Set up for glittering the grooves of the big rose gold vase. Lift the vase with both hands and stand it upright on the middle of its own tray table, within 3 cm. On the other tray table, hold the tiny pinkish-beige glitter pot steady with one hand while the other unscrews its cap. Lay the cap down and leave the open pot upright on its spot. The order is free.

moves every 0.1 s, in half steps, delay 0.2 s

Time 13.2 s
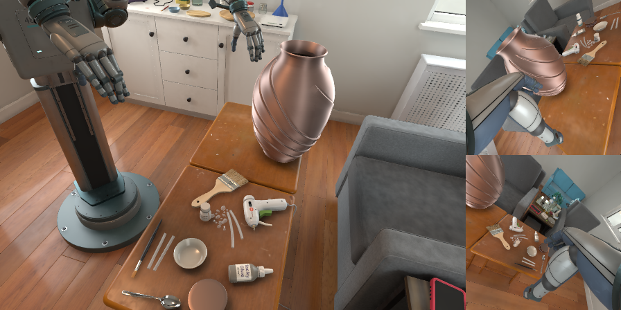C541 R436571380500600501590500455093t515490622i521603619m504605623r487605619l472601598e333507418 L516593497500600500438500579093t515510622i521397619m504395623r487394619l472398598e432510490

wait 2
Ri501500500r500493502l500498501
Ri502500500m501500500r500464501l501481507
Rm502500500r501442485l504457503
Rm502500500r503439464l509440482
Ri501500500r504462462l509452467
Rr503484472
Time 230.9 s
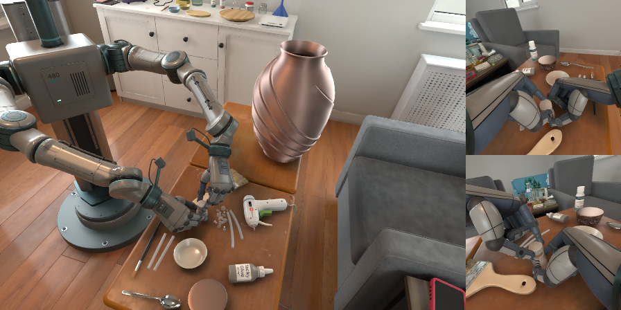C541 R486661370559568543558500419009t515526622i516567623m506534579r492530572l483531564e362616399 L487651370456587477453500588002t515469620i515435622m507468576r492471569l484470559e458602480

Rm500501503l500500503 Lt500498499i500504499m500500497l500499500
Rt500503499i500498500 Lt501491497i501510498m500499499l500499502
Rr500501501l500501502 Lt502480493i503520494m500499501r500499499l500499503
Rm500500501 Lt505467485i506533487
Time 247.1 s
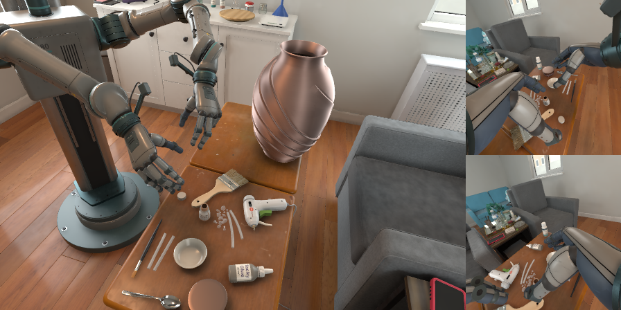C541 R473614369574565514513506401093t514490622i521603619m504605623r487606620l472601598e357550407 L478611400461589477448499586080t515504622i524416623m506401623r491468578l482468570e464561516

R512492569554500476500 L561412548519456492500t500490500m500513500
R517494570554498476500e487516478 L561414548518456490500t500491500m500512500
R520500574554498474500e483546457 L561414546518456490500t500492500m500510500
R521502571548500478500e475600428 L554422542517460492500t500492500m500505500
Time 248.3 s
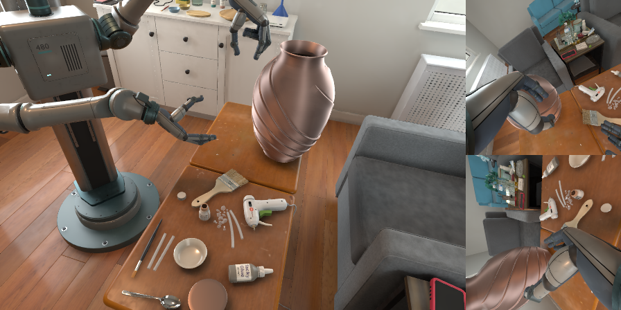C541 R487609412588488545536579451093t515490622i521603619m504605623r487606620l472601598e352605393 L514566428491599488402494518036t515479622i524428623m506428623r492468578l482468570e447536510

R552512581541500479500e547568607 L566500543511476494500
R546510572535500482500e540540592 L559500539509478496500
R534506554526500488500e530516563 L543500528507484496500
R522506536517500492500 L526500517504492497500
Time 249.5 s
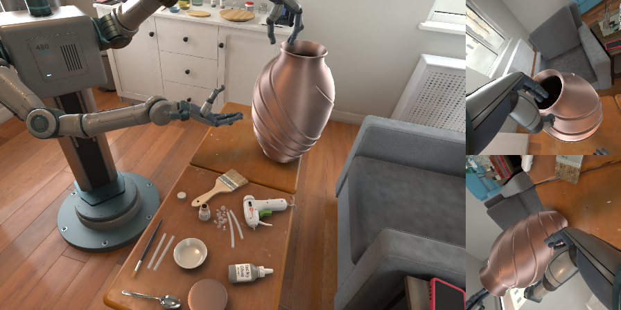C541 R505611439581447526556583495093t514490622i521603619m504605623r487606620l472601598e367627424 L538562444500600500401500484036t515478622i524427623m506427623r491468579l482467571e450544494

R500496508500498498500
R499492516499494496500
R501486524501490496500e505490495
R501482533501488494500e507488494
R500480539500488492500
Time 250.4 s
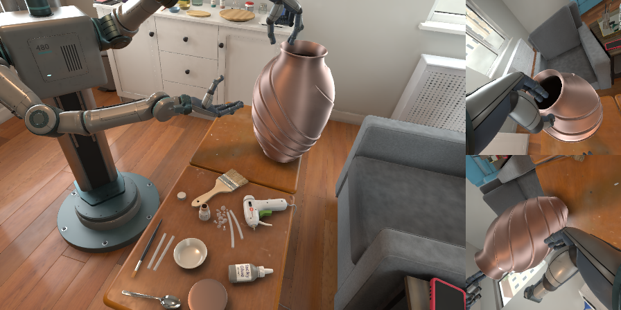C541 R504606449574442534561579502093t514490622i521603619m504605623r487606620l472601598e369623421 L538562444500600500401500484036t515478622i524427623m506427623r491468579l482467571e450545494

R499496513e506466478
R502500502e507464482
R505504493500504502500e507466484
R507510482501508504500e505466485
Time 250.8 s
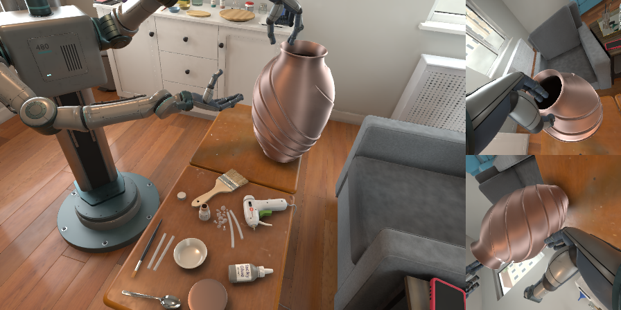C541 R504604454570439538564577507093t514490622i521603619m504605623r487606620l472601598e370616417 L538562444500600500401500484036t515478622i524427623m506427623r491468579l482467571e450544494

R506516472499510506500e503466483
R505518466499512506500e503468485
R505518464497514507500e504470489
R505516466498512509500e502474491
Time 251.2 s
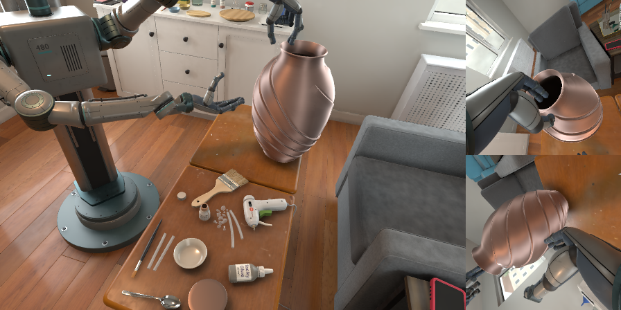C541 R505606450573441534562578504093t515490622i521603619m504605623r487606620l472601598e371609414 L538562444500600500401500484036t515478622i524427623m506427623r491468579l482467571e450545494

R504514469498510509500e500478492
R503510475499508504500
R501508484498506502500
R500504492498504502500
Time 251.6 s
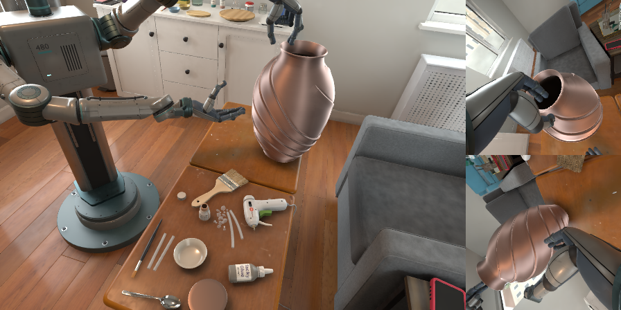C541 R506610442579446528557582497093t514490622i521603619m504605623r487606620l472601598e372604412 L538562444500600500401500484036t515478622i524427623m506427623r491468579l482467571e450544494

hold
hold
hold
R502500502 L500506502t500497499i500503500m500503500
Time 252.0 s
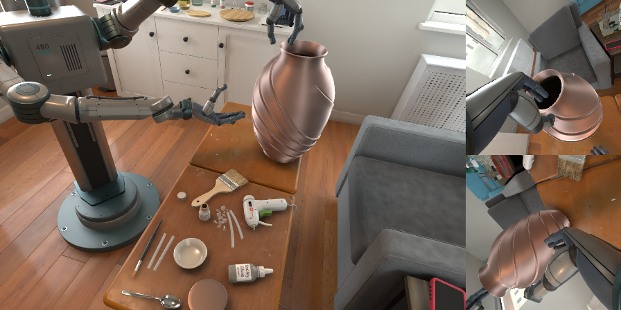C541 R506611440581447526556583495093t514490622i521603619m504605623r487606620l472601598e372602411 L538562444500600500401500484036t515478622i524427623m506427623r491468579l482467571e450544494

R504500501 L503514504t501489497i500504499m500504499r500501498l501500499
R509502502 L505524505t500497500i500502500m500502500r500500499l501500500
R513502503 L505532505t501488497i499505499m500505498r500501497l501501499
R515500503 L505534503t499504501i500499501m500500501r500500499l500500501
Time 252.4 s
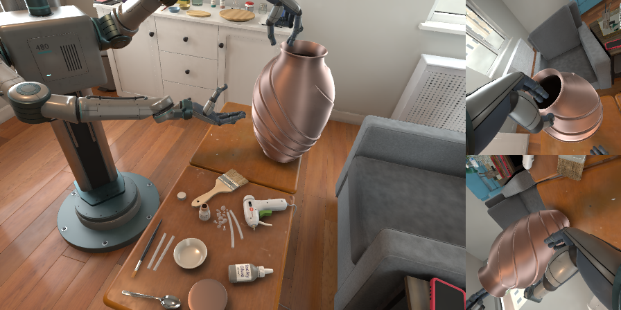C541 R507611440581447526556583495093t514490622i521603619m504605623r487606620l472601598e372602412 L538564445500600500401500484030t515475621i524430623m506430622r491468579l482467571e450544495

R515500503 L502532502m500499501
R513500501 L500528502
R513500501 L498524500t500503501
L500516500
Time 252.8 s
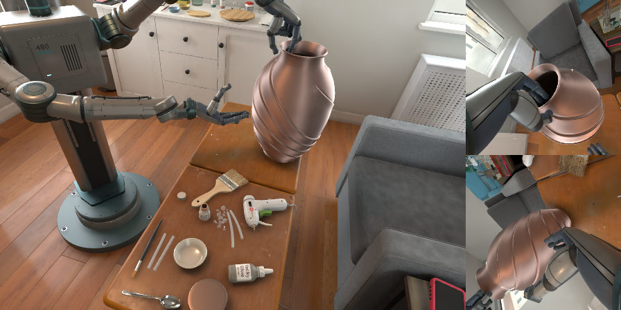C541 R510611441581447526556583495093t514490622i521603619m504605623r487606620l472601598e374604416 L539571445500600500401500484026t515472621i523430623m506431623r491469578l482468570e451543499

R504502501 L500510500
L500504500
hold
hold
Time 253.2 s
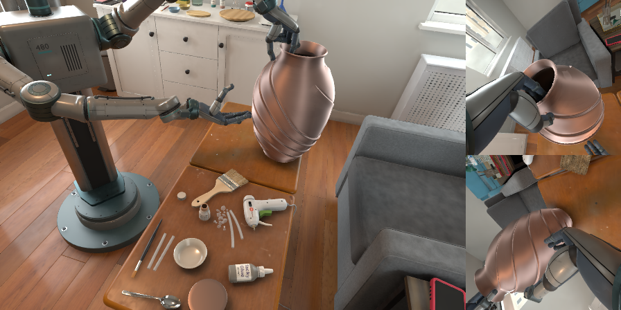C541 R512611441581447526556583495093t514490622i521603619m504605623r487606620l472601598e375605418 L539575445500600500401500484030t515475622i523430623m506430623r491468578l481468570e452543501

hold
Lt500494500i500508500m500505500
hold
Lt500494500i500508499m500505500
Lt500495500i500506499m500505500
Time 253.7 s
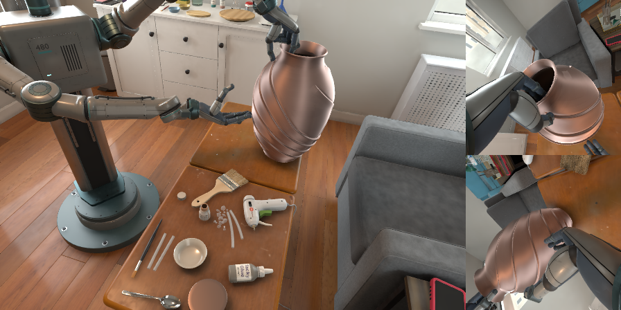C541 R512611441581447526556583495093t514490622i521603619m504605623r487606620l472601598e375605418 L539575445500600500401500484028t515474622i524431623m506431623r491468578l481468570e452543501

Lt500495500m500505500
Lt500495500m500505500
Lt500495500i500504499m500505500
Lt500501500i500504499m500505500
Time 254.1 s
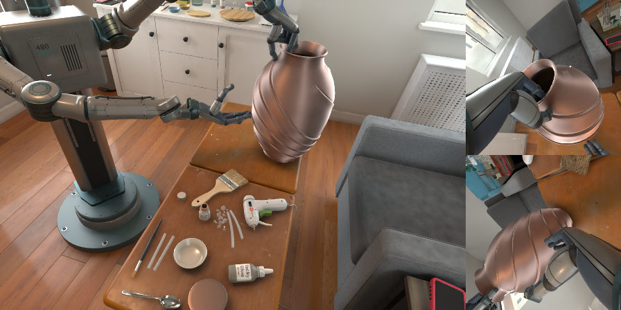C541 R512611441581447526556583495093t514490622i521603619m504605623r487606620l472601598e375605418 L539575445500600500401500484012t515467622i524440622m506438623r491468578l481468570e452543501

Li500504499m500505500
Lt500497499i500499500m500501499
Lt502478491i498506498m499508495r500501498l501500499
R500498500 Lt506462479i497516494m499516490r500501496l502501496
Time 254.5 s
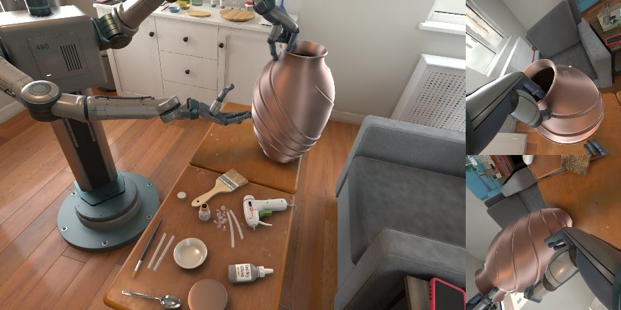C541 R512611441581447526556583495093t514490622i521603619m504605623r487606620l472601598e375605418 L539575445500600500401500484008t515467623i524444621m506443623r491468578l481468570e452543501

Lt508455469i495523490m498523486
Lt508458471m499524485r500501496l502501496
Lr500501496l502500496
Lr500501496l501500496
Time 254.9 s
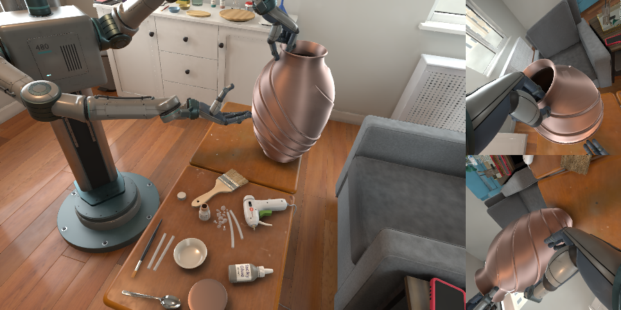C541 R512611441581447526556583495093t514490622i521603619m504605623r487606620l472601598e375604418 L539575445500600500401500484002t514461621i525445621m504444622r491469575l482469567e452543501

Lr500501496l501501496
Lr500501496l501501496
Li494522489r500501496
R502498500 L502498500r500501496l500500498
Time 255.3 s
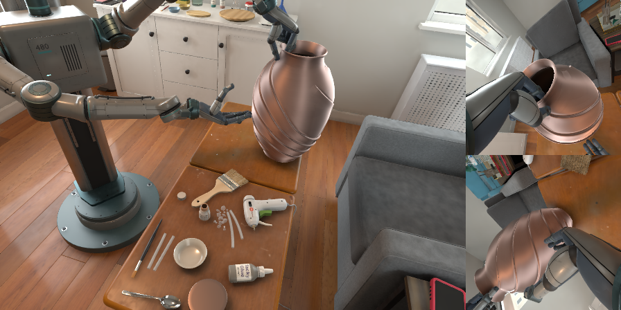C541 R512611441581447526556583495093t514490622i521603619m504605623r487606620l472601598e375604418 L539575445499600500401499484001t515461621i524445621m507445622r492471571l483469562e452543501

R504496499 L502494500r500500496
R508490500 L502488500
R511486502 L502482500r500500496l500499499
R509480502 L500476500
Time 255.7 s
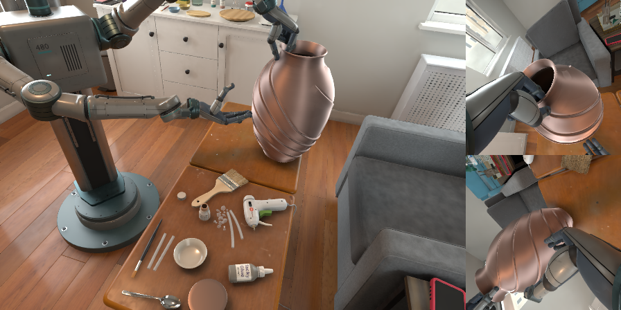C541 R512610441581447526556583495093t514490622i521603619m504605623r487606620l472601598e376604419 L539575445499600500401499484001t515461621i524445621m507445622r492472568l483470559e452543501

R507472505 L496472499t508462474i494525489m497525484
R504462507m501501500 L492462500t507466476i494527487m497527482r500499498
R499454513 L486450501t507465473i494525489m497526484
R489446517m501497501 L477434505
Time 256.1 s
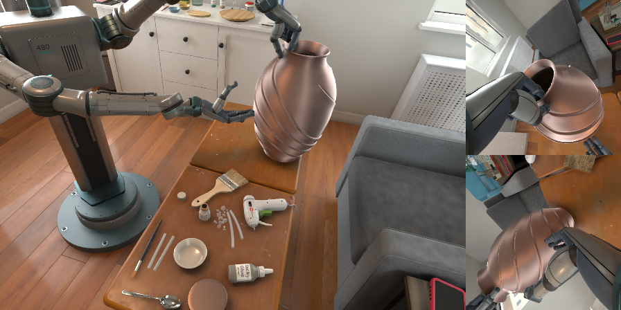C541 R514608440582448526555584495093t514490622i521603619m503607622r487606620l472601598e377600419 L540574446499600501401499484000t515456619i525442622m507442624r492472565l483469557e452543500

R482440520 L469426509
R476440523m500495502 L466428513
R475444526m500494502 L463432518
R472452530m500493502 L460442523e485474536
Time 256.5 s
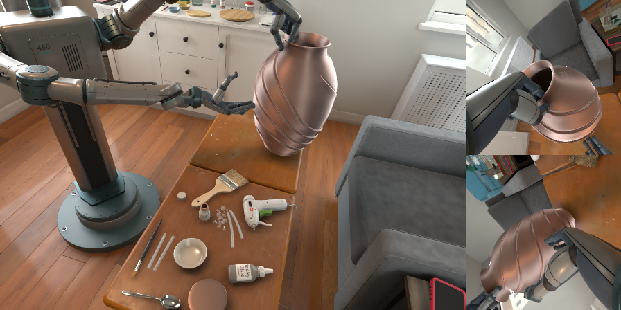C541 R513600442582449526554584494093t514490622i521603619m504609622r487606620l472601598e377590417 L539567447499600501401499484000t515455619i524441622m507442624r492471564l483469557e450542499

R468460533m500492502 L456450524
R467470536 L456458526
R466478534m500494502 L454466526
R466484534 L452474526
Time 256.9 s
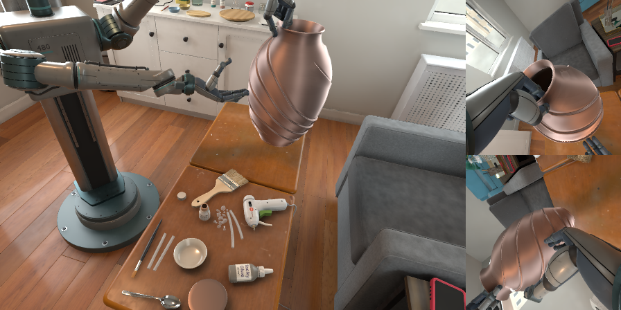C541 R508593447582450526553584494093t514490622i521603619m504606622r487606620l472601598e374579413 L534560452499600501401499484000t515455619i525441622m507441624r492471564l483469557e448537506

R466486534 L453476528
R468490531e494496493 L454480526
R469498529e497502495 L456486524
R473506528e499514494 L457496521
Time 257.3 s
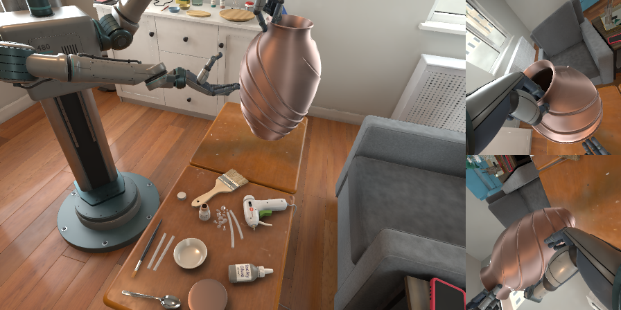C541 R501592453582450526553584494093t514490622i521603619m504604623r487606620l472601598e372573411 L527560458499600501401499484000t515455619i525441622m507442624r492471564l483469557e444533517

R477514525m501497501e501522496 L461502518e491500545
R480518521e503526495 L466508515e503512542
R485520517e504530497 L471508510e517526541
R490522512m500498500e506534499 L477508505e521530532
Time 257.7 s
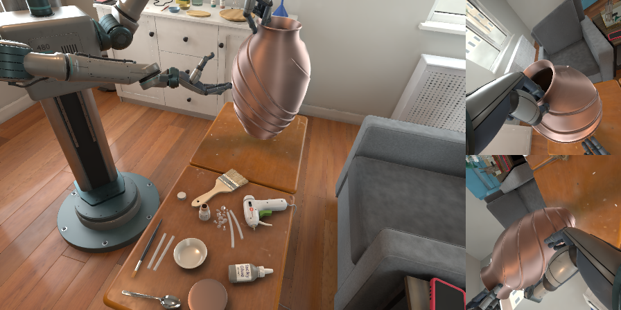C541 R495596459582450526553584494093t514490622i521603619m504604623r487606620l472601598e371573410 L521564463499600501401499484000t515455619i525441622m507441624r492471564l483469557e442532528

R495520507e506534499 L482506502e515522521
R495524505e506538499 L484508499e507514515
R493530504e504542497 L485508497e504510511
R490532502e502540498 L487504497e504508509
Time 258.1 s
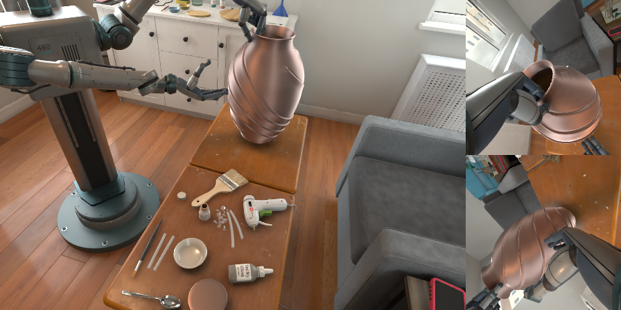C541 R492602461582450526553584494093t514490622i521603619m504604623r487606620l472601598e371577409 L518571466499600501401499483000t515455619i525441622m507442624r492471564l483469557e447539535

R490530500m500501501e502534498 L491504498
R492524500m500502500e499526496 L498506498500502498500
R498512498m500503499e500514498
Re500502500
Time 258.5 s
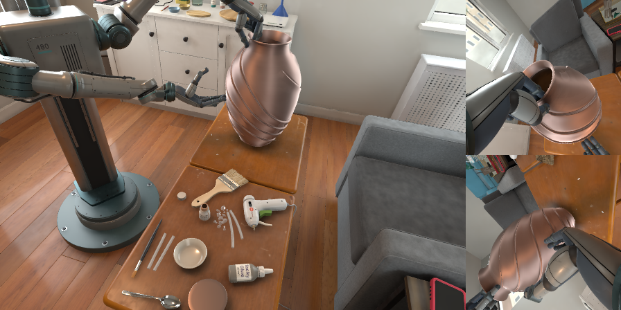C541 R491609461581448526555583494093t514490622i521603619m504602624r487606620l472601598e372584409 L516574465500600500401500484000t515456619i524441622m507443624r492471564l483469557e448541537

hold
hold
R496500499 Lt503480489i497513496m499513493r500500499
R489500498 Lt501500500i500501500m500499500r500500501
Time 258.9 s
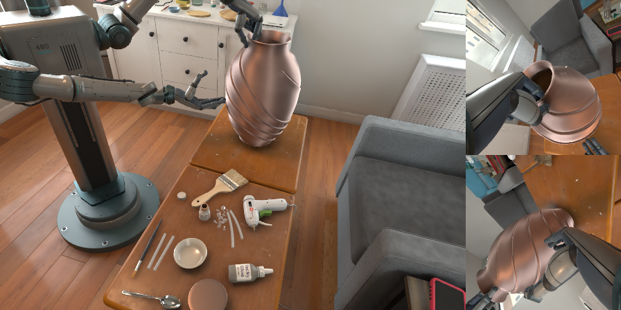C541 R490611461581447526556583494093t514490622i521603619m504605623r487606620l472601598e371585408 L516574465500600500401500484000t515456619i524441622m507443624r492471564l483469557e448541537

R481500496 Lt500502500i500498500m500498500r499500500
R472500494 Lt500503500i500496501m500496500r500500499
R468500492 Lt500511501i500489501m500490500r500500503l500500502
R466500495 Lt500519501i500485500m500488499r500499505l500500508
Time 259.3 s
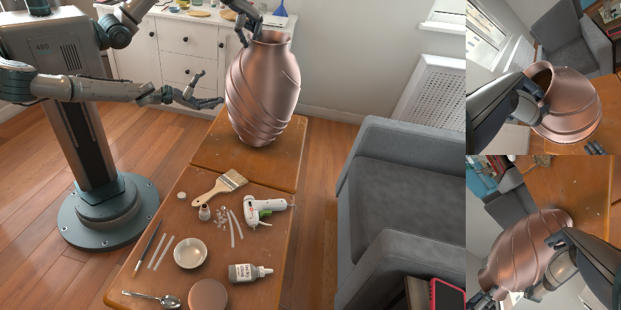C541 R488611461581447526556583495093t514490622i521603619m504605623r487606620l472601598e370585407 L516574465500600500401500484002t515458620i524440622m507441624r492471565l483469557e448541537

R466500495 Lt500518502i500492500r500499506l500500505
R466500495 Lt500509501l500499508
R466500495 L500494498t500502501i499502499r499499503
R468500494 L500488498t500499501r499499503e504504497
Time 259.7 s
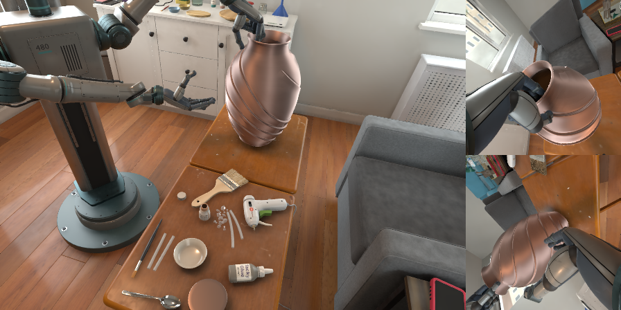C541 R480611459581448526556583494093t514490622i521603619m504605623r487606620l472601598e366583402 L517575465500600500401500484031t515474621i524427624m507430623r492470570l482469562e448541537

R472498494 L500476500r499499503e508508498
R475498497 L500466502r500499503l500499502e509508494
R481500498 L500460500l500499502e508504490
R489500498 L500460500r500500502l500499502e508504490
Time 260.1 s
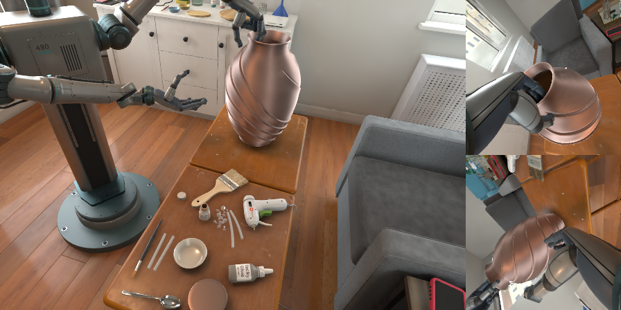C541 R473611458581448526556583494093t514490622i521603619m504605623r487606620l472601598e362582398 L517572465500600500401500485033t515477622i523429623m507428623r491469575l482468567e449542537

L498460500e506502489
L492462500e504502489
L475468497l501500501e501500496
L460476494e500500502
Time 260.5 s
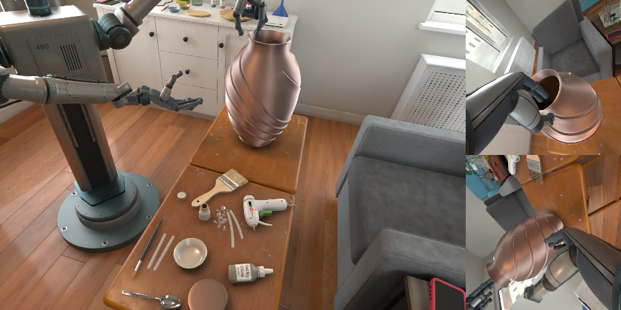C541 R470611458581447526556583494093t514490622i521603619m504605623r487606620l472601598e360581397 L516564465500600500401500485032t515476622i523429623m507428623r491468577l482468569e451543535

R498500500 L453482491e501502506
L458490493l500500501e501502504
L470494494e500502502
L483496497e502504500
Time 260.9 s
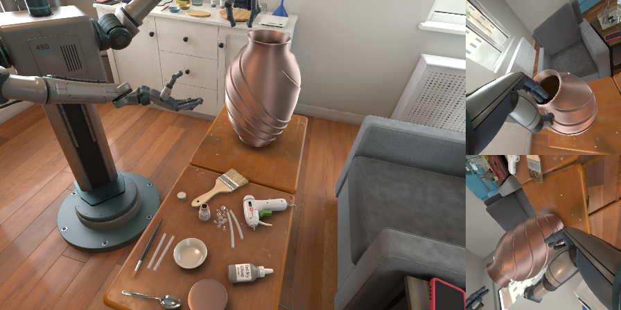C541 R470611458581447526556583494093t514490622i521603619m504605623r487606620l472601598e360581397 L510558464500600500401500485032t515476622i523429623m507428623r491469578l482468570e451543535

L492498500
L498500500
hold
hold
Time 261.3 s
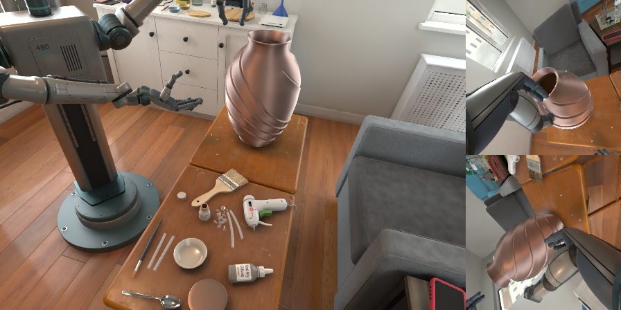C541 R470611458581447526556583494093t514490622i521603619m504605623r487606620l472601598e360581397 L504557463500600500401500485032t515476622i523429623m507428623r491469578l482468570e451544535

hold
hold
hold
hold
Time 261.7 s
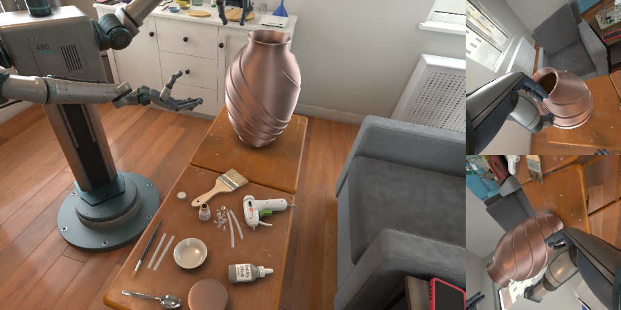C541 R470611458581447526556583494093t514490622i521603619m504605623r487606620l472601598e360581397 L504557463500600500401500485032t515476622i523429623m507428623r491469578l482468570e451544535

hold
hold
hold
hold
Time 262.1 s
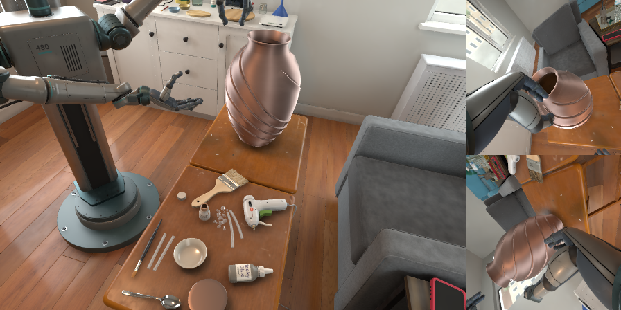C541 R470611458581447526556583494093t514490622i521603619m504605623r487606620l472601598e360581397 L504557463500600500401500485032t515476622i523429623m507428623r491469578l482468570e451544535

done
